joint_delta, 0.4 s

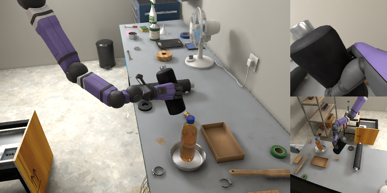R joints 47 30 58 -67 -17 43, 582 -210 175, 45 62 -64, 89 -27 36, 81, tips 14 -4 123, 21 93 122, 4 90 124, -12 94 121, -28 90 104. Torso joints 361. Base. Camera 344 -1125 812, 9 81 -58, 99 -14 -4

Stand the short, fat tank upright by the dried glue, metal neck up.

R546494478533510615485t503534499i499489502m501487499r500500500l500501500
